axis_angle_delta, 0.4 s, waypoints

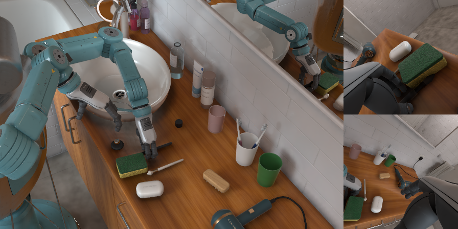R 408 39 293, 0 0 -100, 100 0 0, 96, tips 15 -12 123, 21 106 124, 4 106 125. L 493 190 15, 0 0 -100, -67 74 0, 25, tips 15 -27 124, 21 -67 125, 4 -67 125. Camera 820 -740 1190, -18 68 -71, 96 27 2

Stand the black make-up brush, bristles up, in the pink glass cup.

right position: 0.0 0.0 0.0
left position: 0.0 0.0 0.0; rotation: -0.49 -0.85 0.20 0.1; gripper: 1.6; thumb: 0.0 -0.5 0.0; index: 0.0 0.5 0.0; middle: 0.0 0.4 0.0
